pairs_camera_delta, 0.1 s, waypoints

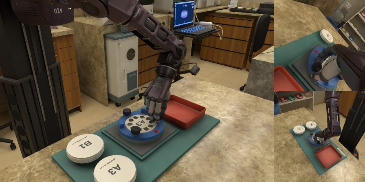R 68 74 658, 0 89 46, -54 39 -75, 32, tips 13 17 105, 20 62 106, 6 62 105, -9 34 56, -18 33 50. Base. Camera 427, 0 -89 -45

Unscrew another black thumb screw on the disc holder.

position x=+2 y=-1 z=-1 rotation rx=+0.2 ry=+2.3 rz=+0.9 grip=-1 thumb thumb_x=+0 thumb_y=-1 thumb_z=-1 index index_x=+0 index_y=+0 index_z=+0 middle middle_x=+0 middle_y=+0 middle_z=+0 ring ring_x=+0 ring_y=+0 ring_z=+0 little little_x=+0 little_y=+0 little_z=+0 | base forward=+0 left=+0 turn_left=+0.0
